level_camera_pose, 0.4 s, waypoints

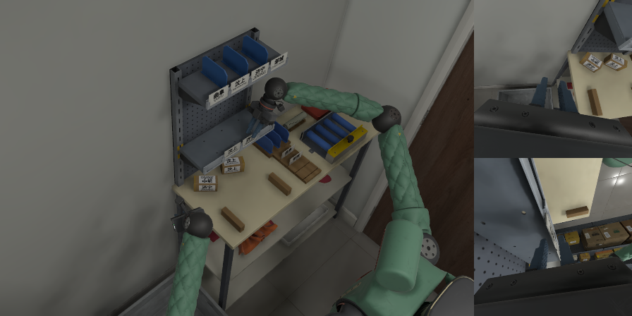R 163 1346 1272, -37 87 -34, 68 1 -73, 22. L -94 1409 904, -34 71 62, 88 0 48, 22. Base. Camera 1656, 6 76 64, 100 -8 0
R541836568463587466568501427022 L477852476466571562588500548022 B500500500

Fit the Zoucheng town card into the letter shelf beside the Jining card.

R559834565464587466568500427022
